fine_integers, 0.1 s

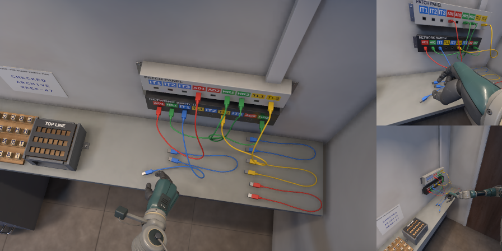R 543 -262 1012, 49 39 -78, 82 -51 26, 14, tips 15 26 124, 15 67 126, 7 44 74, -10 40 66, -21 39 59. Base. Camera 303 -402 2076, 38 6 -93, 15 -99 0
54335,-26212,101236,-24637,-15172,-10037,1431,1496,2599,12419,1512,6704,12563,652,4358,7447,-998,4033,6628,-2109,3921,5933,0,0,0

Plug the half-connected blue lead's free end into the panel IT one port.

55366,-25451,100475,-23636,-17235,-8667,1440,1512,2595,12416,1499,6731,12563,648,4352,7449,-1001,4050,6670,-2161,3919,5953,3,3,0
